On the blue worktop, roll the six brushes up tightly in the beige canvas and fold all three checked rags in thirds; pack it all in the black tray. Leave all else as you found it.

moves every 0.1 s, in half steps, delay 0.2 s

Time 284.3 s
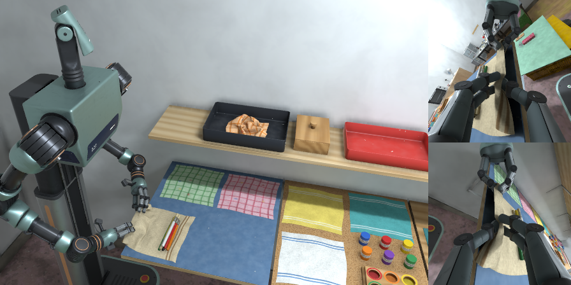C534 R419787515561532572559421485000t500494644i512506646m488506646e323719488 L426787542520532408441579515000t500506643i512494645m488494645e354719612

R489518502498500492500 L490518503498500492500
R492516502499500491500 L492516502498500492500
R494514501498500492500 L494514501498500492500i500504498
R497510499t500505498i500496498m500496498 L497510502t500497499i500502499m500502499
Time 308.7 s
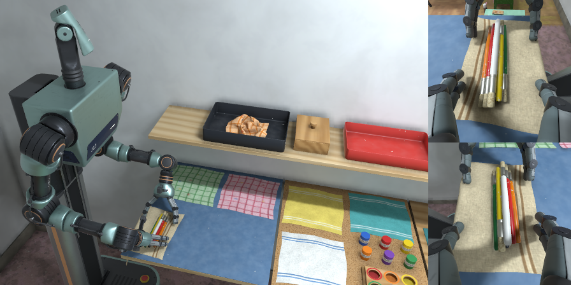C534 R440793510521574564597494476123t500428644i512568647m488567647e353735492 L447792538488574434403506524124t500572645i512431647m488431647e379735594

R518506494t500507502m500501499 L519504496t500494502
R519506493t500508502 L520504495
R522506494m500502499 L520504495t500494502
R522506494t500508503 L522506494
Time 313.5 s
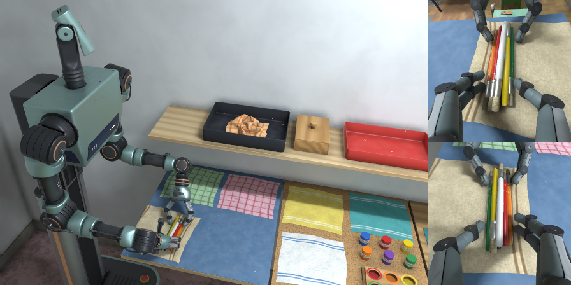C534 R458792506525573563596488476049t500466645i512532647m488532647e368739489 L466792532493574433404512524047t500533646i512468647m488468647e394739590

R500502500498500497500t500506500i500496500m500496500 Lt500494499i500504500m500505499
Ri500497500m500497500 L499500498500500496500t500495500i500504500m500505500
R500500500498500497500t500505500i500496500m500496500 Lm500505500
R500502500500500496500t500503500 Lt500495500i500504500m500505500
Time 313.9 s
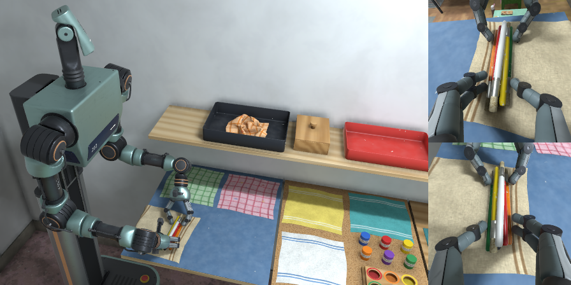C534 R458792506526574562596486476040t500471645i512527646m488528646e367739489 L466792532494574432404514524037t500526644i512472646m488472646e393739590

R500502500500500496500t500503500m500497500 L500500500500500496500t500496499i500504499m500505499
R497502499498500497500i500498500 Lt500496499m500505499
Rt500505499i500496499m500495499 Lt500496499i500503499m500505499
R498502501499500498500 Li500502500
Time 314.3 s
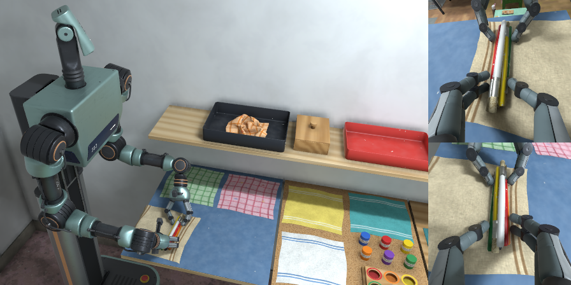C534 R458792506528573562596484476034t500474645i512524646m488525646e366739489 L466792532496574432404517523028t500522644i512477645m488476646e392739590

Rt500504499i500497500m500495499 Li500502500
Rt500502500m500497500
Rt500503500i500498500m500496500 Lt500498500m500503499
Ri500497500 Li500501500
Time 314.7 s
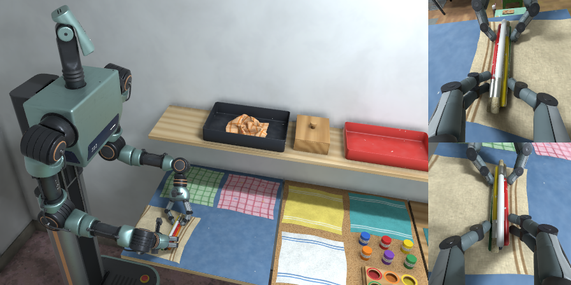C534 R458792506528573562596483476029t500476644i512522646m488523646e366739490 L466792532496574432404517524026t500521644i512478645m488477646e392739590

Rt500504499i500496499m500496499
Rt500505499m500496499
Ri500496499 Lt500497500i500502500m500504500
Rm500496499 Lt500496499
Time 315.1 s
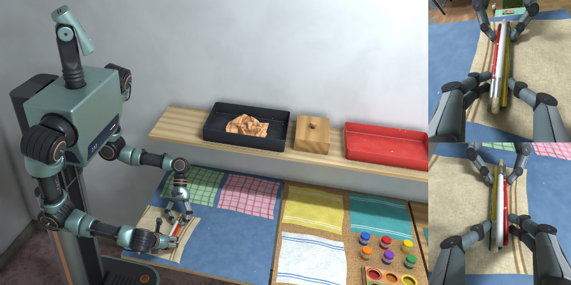C534 R458792506528573562596483476028t500477644i512521646m488522646e366739490 L466792532496574432404517524026t500521644i512478645m488477646e392739590

Rm500495499
Li500504500m500506499
Lt500496499i500504499
Rm500496499
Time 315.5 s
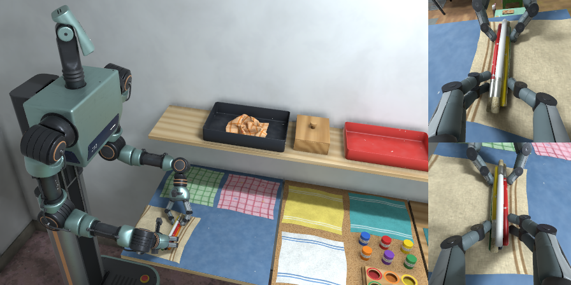C534 R458792506529573562596483476027t500477644i512521646m488522646e366738490 L466792532496574432404517524026t500521644i512478646m488477647e392739590

Lt500495499i500503499
hold
hold
Ri500496499
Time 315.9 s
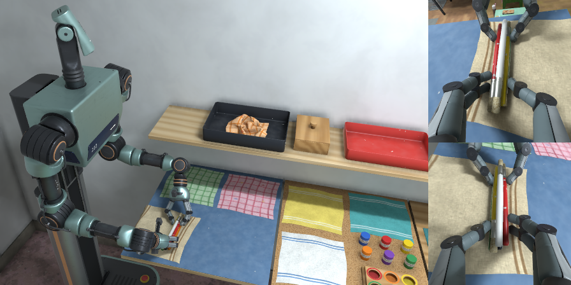C534 R458792506529573562596483476027t500477645i512521646m488521646e366738490 L466792532496574432404517524025t500521645i512480646m488477647e392739590

hold
hold
hold
hold
hold
hold
Rm500496499
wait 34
Ri500495499
hold
hold
Ri500496499
hold
hold
hold
hold
hold
hold
hold
hold
hold
hold
hold
hold
hold
hold
hold
hold
hold
hold
hold
hold
hold
R498500501 L498498501
R498496501 L498496501
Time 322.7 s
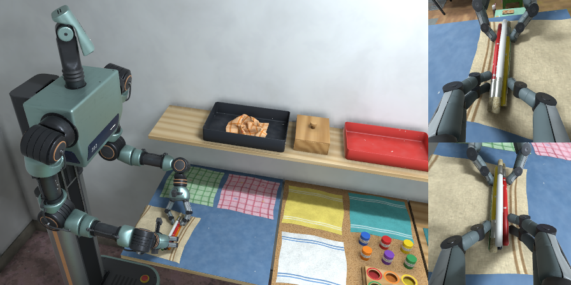C534 R458792506529573562596483476027t500477645i512521646m488521646e366738490 L466792532496574432404517524025t500520645i512480646m488477647e392739590

R498494501 L499494498
Ri500496499m500496499 L499494498t500495499i500503500m500506499
R500494500i500496499m500496499 L500494500
R498494501m500496499 L498494501t500496499i500503500m500505499
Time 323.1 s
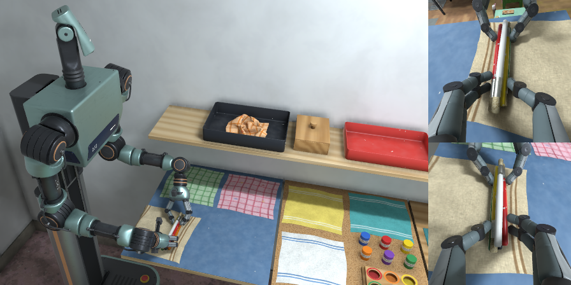C534 R458791506528573562596483476024t500478644i512519645m488520646e366738490 L466791532496574432404517524022t500519644i512481645m488479646e392738590

R494496501t500503500m500496499 L495494503t500496499i500504499
Rt500503499i500499500 L494498501t500496499m500505499
Rt500503499i500499500m500496499
Rt500503499i500499500
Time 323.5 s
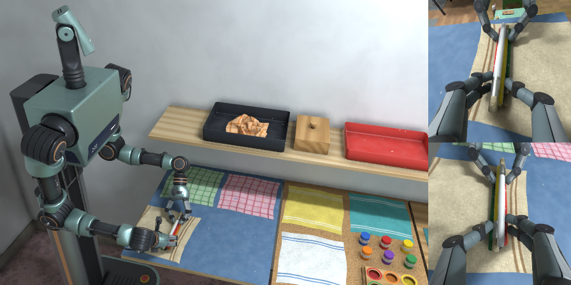C534 R458791506528573562596483476020t500481644i512517645m488519646e365738490 L466790532496574432404517524016t500516644i512483645m488481646e391738590

Lt500496499
Li500501500
Rt500502500i500499500
Lm500506498
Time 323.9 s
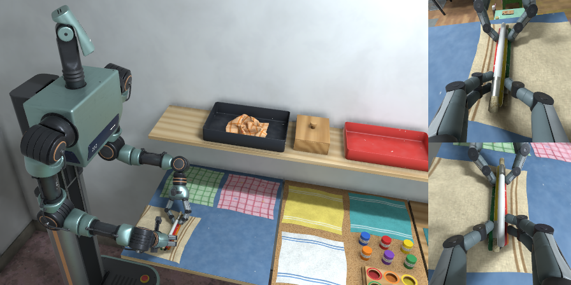C534 R458791506528573562596483477019t500482644i512516645m488519646e365738490 L465790532496574432404517524016t500516644i512484645m488481646e391738590

Li500502500
Rt500503499i500499500m500496499
Ri500498500
hold
